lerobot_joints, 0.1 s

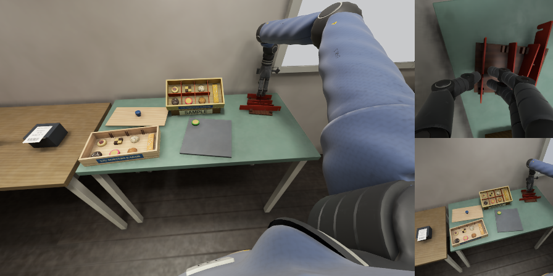R joints 107 44 -141 46 -72 37 -57, 865 -759 56, -7 3 -100, -85 52 7, 13, tips 0 -18 177, 15 17 178, -15 17 178. Torso joints 634. Base. Camera 131 -42 631, 63 -29 -72, -42 -91 0
{"j1.pos": 106.7, "j2.pos": 43.9, "j3.pos": -141.5, "j4.pos": 46.0, "j5.pos": -72.5, "j6.pos": 37.1, "j7.pos": -57.3, "grip.pos": 9, "thumb_x.pos": 0.0, "thumb_y.pos": -18.3, "thumb_z.pos": 176.7, "index_x.pos": 15.2, "index_y.pos": 17.1, "index_z.pos": 177.9, "middle_x.pos": -15.2, "middle_y.pos": 17.3, "middle_z.pos": 178.2, "t1.pos": 634.3, "forward.pos": 0.0, "left.pos": 0.0, "turn_left.pos": 0.0}

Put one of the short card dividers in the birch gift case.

{"j1.pos": 104.9, "j2.pos": 44.5, "j3.pos": -137.8, "j4.pos": 44.9, "j5.pos": -73.9, "j6.pos": 34.8, "j7.pos": -58.7, "grip.pos": 8, "thumb_x.pos": 0.0, "thumb_y.pos": -18.2, "thumb_z.pos": 176.8, "index_x.pos": 15.2, "index_y.pos": 16.8, "index_z.pos": 178.1, "middle_x.pos": -15.2, "middle_y.pos": 16.6, "middle_z.pos": 178.6, "t1.pos": 634.8, "forward.pos": 0.0, "left.pos": 0.0, "turn_left.pos": 0.0}
